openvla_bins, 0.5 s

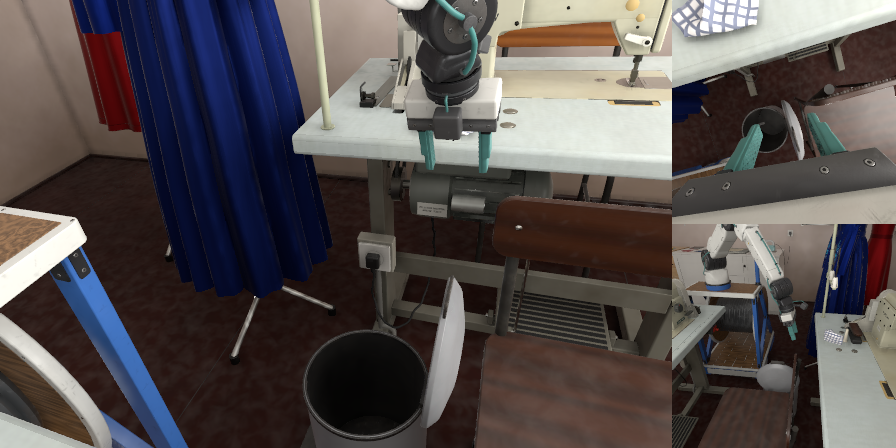R 172 -90 628, 25 63 74, 91 11 -40, 64. Camera 1085, -9 -82 -56

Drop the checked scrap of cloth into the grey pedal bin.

128 55 183 167 122 114 148
